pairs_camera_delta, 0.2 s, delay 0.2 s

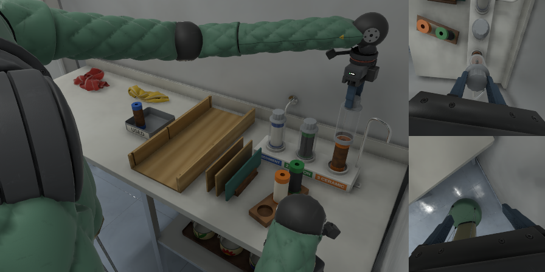R 181 317 702, 5 82 58, 57 45 -69, 110. L 440 -106 969, 6 81 58, 68 -45 57, 41. Base. Camera 804, -6 -82 -58

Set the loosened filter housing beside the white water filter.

R: position x=+0 y=+0 z=+0 | L: position x=-16 y=+11 z=-54 rotation rx=+0.0 ry=+2.6 rz=+1.8 grip=-39
